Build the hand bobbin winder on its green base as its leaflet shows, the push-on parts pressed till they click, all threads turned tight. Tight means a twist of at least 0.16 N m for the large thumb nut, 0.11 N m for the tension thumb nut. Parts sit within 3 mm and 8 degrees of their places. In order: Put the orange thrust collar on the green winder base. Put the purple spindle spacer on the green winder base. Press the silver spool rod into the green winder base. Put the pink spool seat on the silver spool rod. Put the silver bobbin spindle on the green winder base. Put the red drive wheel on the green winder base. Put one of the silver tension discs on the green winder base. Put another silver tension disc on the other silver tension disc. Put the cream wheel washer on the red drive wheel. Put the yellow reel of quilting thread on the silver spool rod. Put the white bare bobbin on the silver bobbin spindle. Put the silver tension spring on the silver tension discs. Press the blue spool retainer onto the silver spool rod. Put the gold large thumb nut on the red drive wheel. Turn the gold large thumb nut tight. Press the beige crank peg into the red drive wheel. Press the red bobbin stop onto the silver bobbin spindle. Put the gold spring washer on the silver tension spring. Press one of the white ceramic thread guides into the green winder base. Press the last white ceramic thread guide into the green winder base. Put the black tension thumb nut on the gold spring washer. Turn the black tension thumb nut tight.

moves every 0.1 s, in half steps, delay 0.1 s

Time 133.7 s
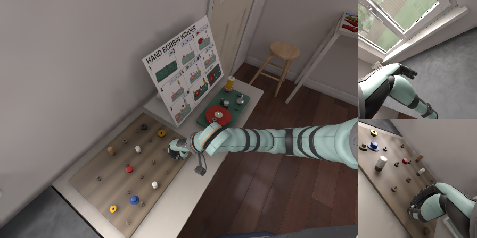C553 R504646316500600500411500545006t513530604i520549605m505549605e595622318 L472573170500600500600500507081t513510603i518411604m503410605e531590186

Ri500497499
hold
hold
R502486499
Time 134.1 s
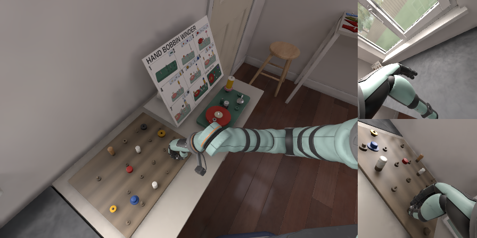C553 R504646316500600500411500545005t513530604i520548605m505548605e595622318 L472573170500600500600500507081t513510603i518411604m503410605e531590186

R502474499
R501468497
R505464501500502500500
R527460523500506500500
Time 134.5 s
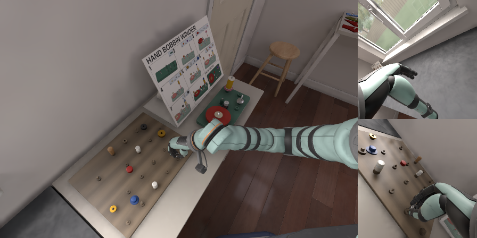C553 R504642316500600500411500545005t513530604i520548605m505548605e594622319 L472573170500600500600500507081t513510603i518411604m503410605e531590186

R551462544500510500500
R571470558500512500500
R580480569500514500500
R582486573502516499500
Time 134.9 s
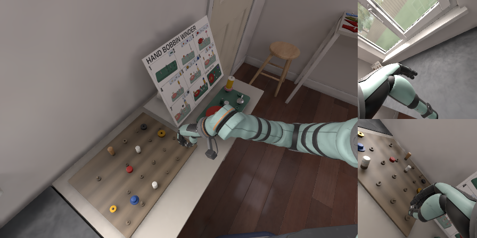C553 R513634325500600500414500551005t513530604i520548605m505548605e602619322 L472573170500600500600500507081t513510603i518411604m503410605e531590186

R581488571502516499500
R581488571502514499500
R582488573502514499500
R583488572500516500500
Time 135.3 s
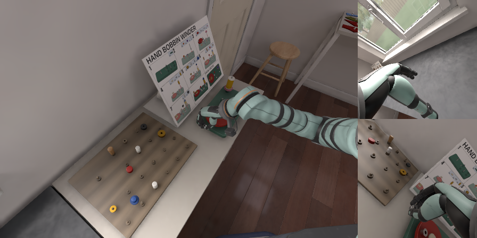C553 R531632342500600500420500560005t513530604i520548605m505548605e620612322 L472573170500600500600500507081t513510603i518411604m503410605e531590186

R583488572500516500500e554474482
R581488571502516499500
R581490571502516499500
R580490569502516499500
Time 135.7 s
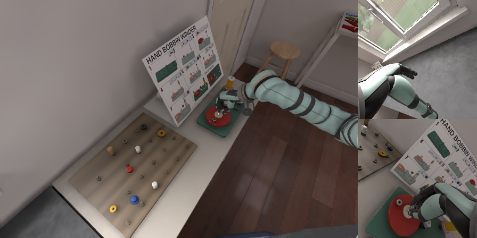C553 R548630359500600500428500569005t513530604i520548605m505548605e633605320 L472573170500600500600500507081t513510603i518411604m503410605e531590186

R579490568502514499500
R575492565502514499500e523482491
R566494559500514500500e515490494
R551498544500510500500
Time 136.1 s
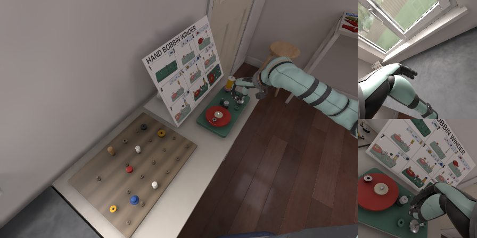C553 R565628375500600500436500577005t513530604i520548605m505548605e640600318 L472573170500600500600500507081t513510603i518411604m503410605e531590186

R535504528502506499500
R519502512
hold
hold
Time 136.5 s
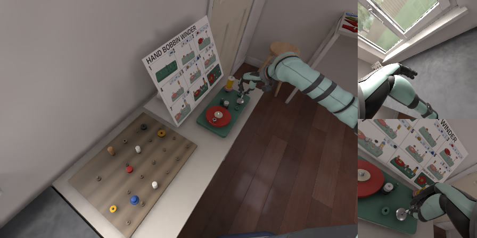C553 R573629383500600500440500580005t513530604i520548605m505548605e642599317 L472573170500600500600500507081t513510603i518411604m503410605e531590186

R501498497
hold
hold
R502500496
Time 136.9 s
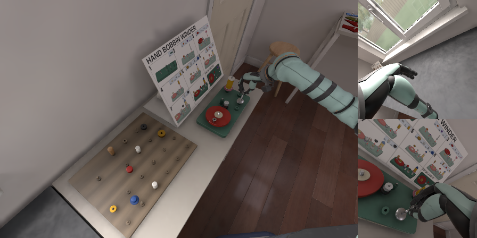C553 R573629382500600500440500580005t513530604i520548605m505548605e642599317 L472573170500600500600500507081t513510603i518411604m503410605e531590186

R502502496
R503502498
R503504498
R503506498
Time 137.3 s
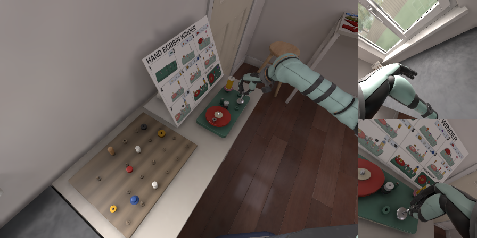C553 R573630382500600500440500580005t513530604i520548605m505548605e642599316 L472573170500600500600500507081t513510603i518411604m503410605e531590186

R502504499
R501500497
hold
hold
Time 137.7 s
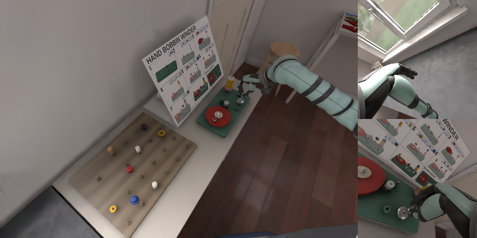C553 R573632382500600500440500580005t513530604i520548605m505548605e642600316 L472573170500600500600500507081t513510603i518411604m503410605e531590186

R502506499
R502516499
R503520498
R503520498
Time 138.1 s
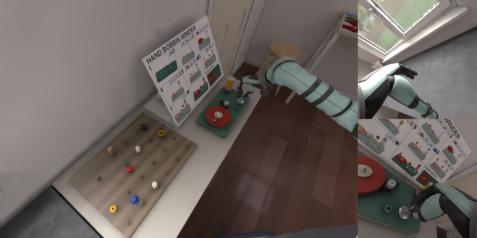C553 R573634382500600500440500580005t513530604i520548605m505548605e641601315 L472573170500600500600500507081t513510603i518411604m503410605e531590186

R501518497
R501516497
R502508499
R502500499
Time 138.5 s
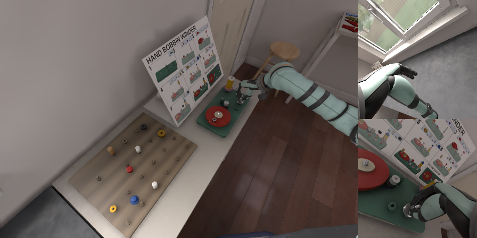C553 R573639382500600500440500580005t513530604i520548605m505548605e640604313 L472573170500600500600500507081t513510603i518411604m503410605e531590186

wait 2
Rt500503499i500499500m500499500
R502496499t500499500i500500501m500499500
R502494499i500501500m500501500
R501490497t500498500i500502500m500502500
R495476491500498500500t500498500i500503500m500503500
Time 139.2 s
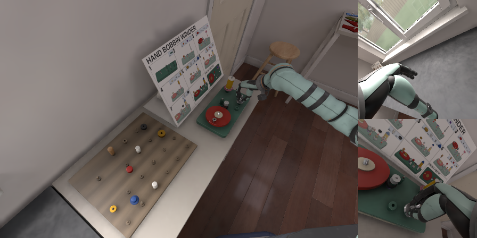C553 R573639382500600500440500580007t513529604i520549606m505549605e640604313 L472573170500600500600500507081t513510603i518411604m503410605e531590186

R484460481500494500500t500497500i500503500m500503500e502490508
R461458460500486500500t500494500i500506500m500507500
R439464438500478500500
R428476428500472500500i500504500m500504500
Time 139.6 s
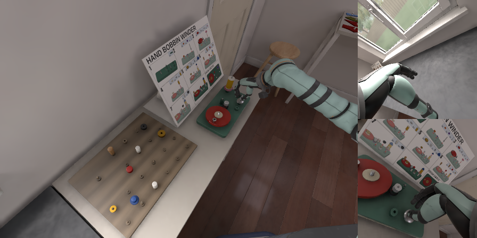C553 R568632378500600500436500576015t513525604i520553605m505553605e640602315 L472573170500600500600500507081t513510603i518411604m503410605e531590186

R425486426498470501500
R423494427498472501500
R425500426498472501500e464520518
R424500424499470503500e460524519
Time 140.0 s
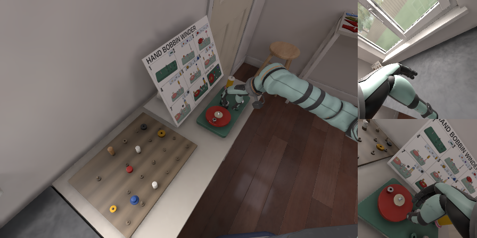C553 R552630361501600500421500561022t513522604i520556605m505557605e636602319 L472573170500600500600500507081t513510603i518411604m503410605e531590186

R424500424499470503500e456520523
R425500426498472501500e448518526
R424500424500472500500e441518525
R425500426500470500500e434518527
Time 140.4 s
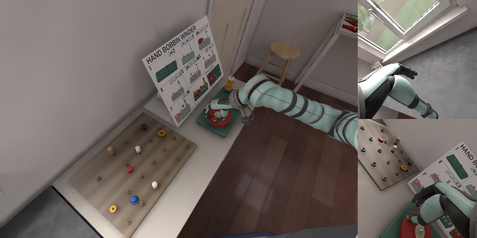C553 R535631344500600500409500542022t513522604i520557605m505557605e626607324 L472573170500600500600500507081t513510603i518411604m503410605e531590186

R425500426498470501500e429518525
R425500426498472501500e424518521
R425500426498472501500e419516517
R425500426498472501500e416516512
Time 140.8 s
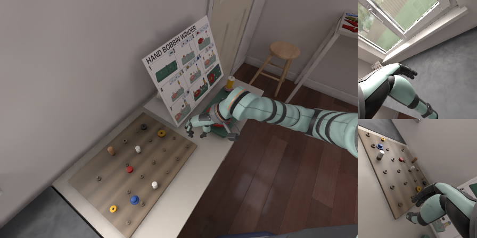C553 R518632328500600500402500521022t513522604i520557605m505557605e610611329 L472573170500600500600500507081t513510603i518411604m503410605e531590186

R425498426499470503500e412514505
R425500426499470503500e408512498
R425500426498472501500e408512493
R425500426498472501500e407510487
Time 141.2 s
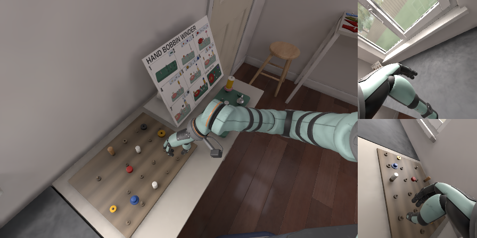C553 R501632311500600500400500499022t513522604i520557605m505557605e591614330 L472573170500600500600500507081t513510603i518411604m503410605e531590186

R426500428498472501500e409506479
R428502428498472501500
R431506429499474503500
R434510434499476503500
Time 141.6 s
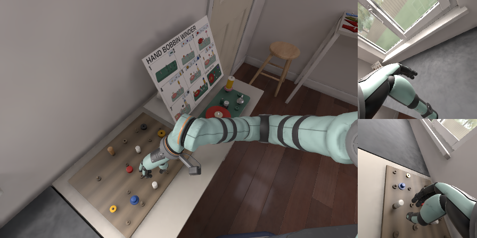C553 R485634295501600500402501478022t513522604i520557605m505557605e571615325 L472573170500600500600500507081t513510603i518411604m503410605e531590186

R441514442498478501500
R458518455498482501500
R474520471499490503500
R489512485499496503500
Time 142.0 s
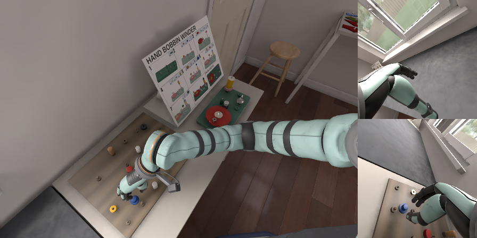C553 R472637282501600500407501462022t513522604i520557605m505557605e558615318 L472574170500600500600500507081t513510603i518411604m503410605e531590186

hold
R502498499500500500500
hold
R501500497
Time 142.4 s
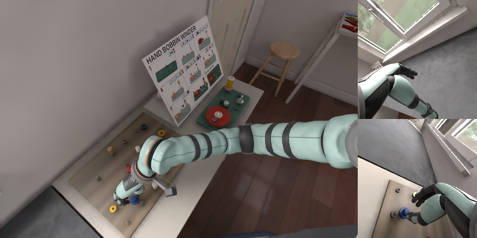C553 R471640280500600500408500460022t513522604i520557605m505557605e557616317 L472573170500600500600500507081t513510603i518411604m503410605e531590187

R502512499
R503526501
R502530499
R503526498
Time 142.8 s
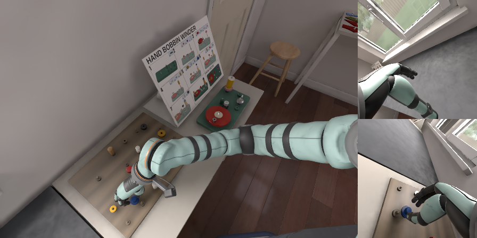C553 R470643280500600500408500460022t513522604i520557605m505557605e558616316 L472573170500600500600500507081t513510603i518411604m503410605e531590186

R503514498e505508488
hold
hold
hold
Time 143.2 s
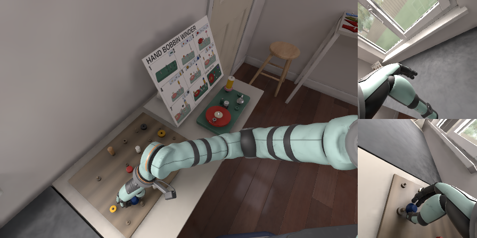C553 R471647280500600500408500460022t513522604i520557605m505557605e559618315 L472573170500600500600500507081t513510603i518411604m503410605e531590186

Rt500505500i500495500m500495500
hold
Rt500505500i500494500m500495500
Rt499500500i500494500m500499500
Rt500503499i499499499m500498499
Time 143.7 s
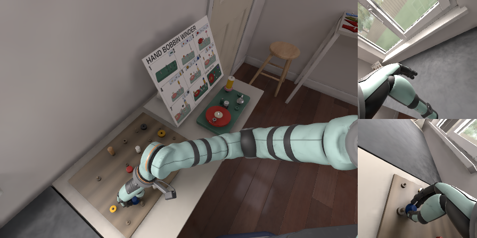C553 R471647280500600500408500460015t513525605i520552606m505554606e559618315 L472573170500600500600500507081t513510603i518411604m503410605e531590186

Rt501507498i499499499m500496498
R504486502t501507498
R508466507500502500500t500503499i500498499
R522450522500506500500i500497499
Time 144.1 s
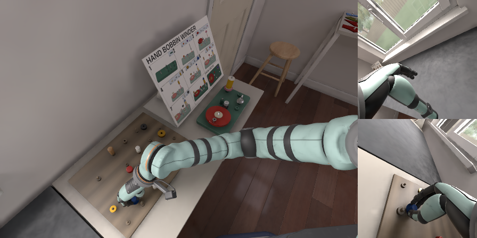C553 R471646281500600500408500460011t513528604i520550605m505552605e559618315 L472573170500600500600500507081t513510603i518411604m503410605e531590186

R542442548500512500500
R557444566500518500500t500504500
R564454574500520500500t500505499
R567464579500522500500m500498500e564486542
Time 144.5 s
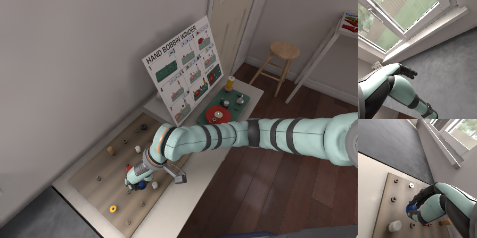C553 R478635291499600500405499469011t513527604i520549605m505551605e565615324 L472573170500600500600500507081t513510603i518411604m503410605e531590186

R568468581501522497500t500506498m500497499e569486536
R566472582501522497500i499497499
R566476582502522499500
R572480583502522499500
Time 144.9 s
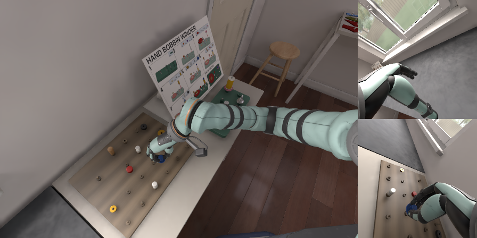C553 R492628309500600499401499485010t512528604i520549605m506551605e581611333 L472573170500600500600500507081t513510603i518411604m503410605e531590186

R572480583500524500500e577482513
R570482584500524500500e572484504
R570484584501522497500e568482502
R570484584501522497500e563482498
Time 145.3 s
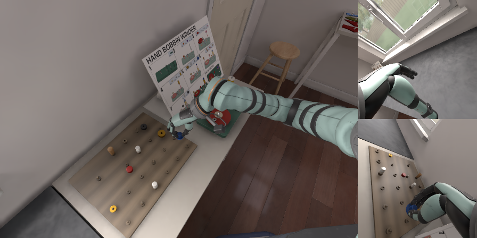C553 R507624328499600499400499502010t512528604i520549605m506551605e599607336 L472573170500600500600500507081t513510603i518411604m503410605e531590186

R570484584502524499500e560486493
R572486583502524499500
R571486582502522499500
R568488581502522499500
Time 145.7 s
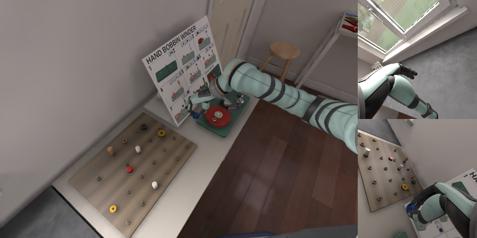C553 R521621347500600499402500519010t512528604i520549605m506551605e613603335 L472573170500600500600500507081t513510603i518411604m503410605e531590186

R567488579502522499500e533490490
R567488579502522499500e529492490
R566490577500522500500e524490493
R562490575500522500500e519490496
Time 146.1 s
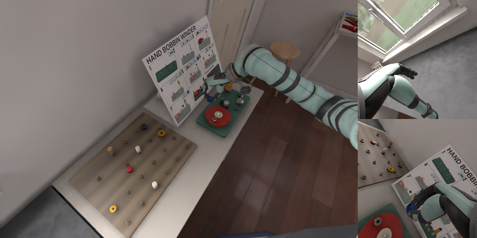C553 R535619366500600500406500535010t512528604i520549605m506551605e621600333 L472573170500600500600500507081t513510603i518411604m503410605e531590186

R561490573502520499500e515490498
R561492573502520499500e512490500
R559492570502520499500e508490502
R557494566502518499500e505492504
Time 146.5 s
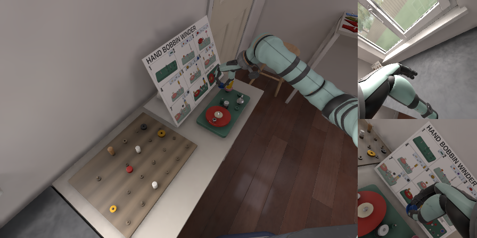C553 R548618383500600499413500549010t512528604i520549605m506551605e625598333 L472573170500600500600500507081t513510603i518411604m503410605e531590186

R557498566502518499500e500494504
R549502557502516499500
R538508541502512499500
R523510524502508499500
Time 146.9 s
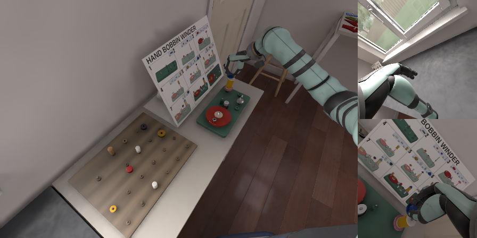C553 R560618398500600499420500560010t512528604i520549605m506551605e626596334 L472573170500600500600500507081t513510603i518411604m503410605e531590186

R510502510
Rt501504499i500498500
Rt501503499i500499500
R502498496
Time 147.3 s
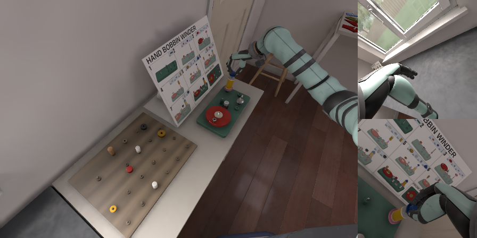C553 R562620402500600500422500563010t512528604i520549605m506551605e625596334 L472573170500600500600500507081t513510603i518411604m503410605e531590186

hold
R502500499499500503500
R502502499
R501504497
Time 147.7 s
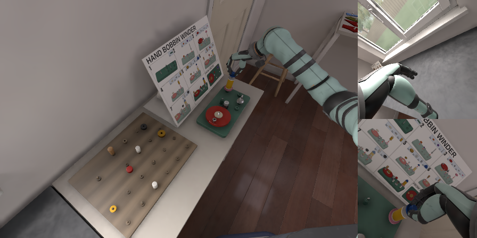C553 R562620401499600500422500563011t513527604i520550605m506551605e625597334 L472573170500600500600500507081t513510603i518411604m503410605e531590186

R502504496
R502504496
R502502499
R502500499498500501500
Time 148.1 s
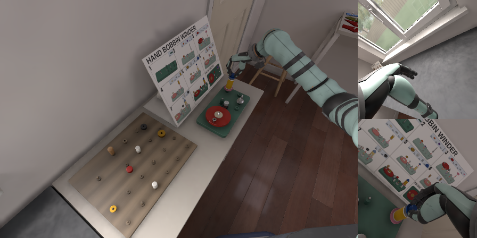C553 R562622401499600500422500563011t513527604i520550605m506551605e625598333 L472573170500600500600500507081t513510603i518411604m503410605e531590186

hold
hold
hold
R502500499t500507498i500497499m499496499
R502506499t500512496i499494498m499494497
